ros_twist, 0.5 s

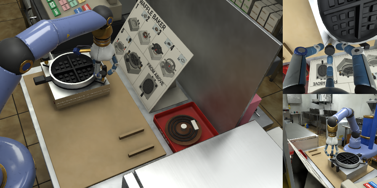R 566 190 129, -1 0 -100, 70 71 -1, 37, tips 0 -27 146, 23 14 146, -23 14 147. Base. Camera 256 -578 938, 37 56 -74, 88 -46 8

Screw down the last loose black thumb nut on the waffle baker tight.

twist: {linear: {x: -0.002, y: 0.001, z: 0.000}, angular: {x: 0.02, y: 0.00, z: 2.17}}
gripper: {position: 0.038}
thumb: {thumb_x: 0.000, thumb_y: 0.000, thumb_z: 0.000}
index: {index_x: 0.000, index_y: 0.000, index_z: 0.000}
middle: {middle_x: 0.000, middle_y: 0.000, middle_z: 0.000}
cmd_vel: {linear: {x: 0.000, y: 0.000}, angular: {z: 0.000}}
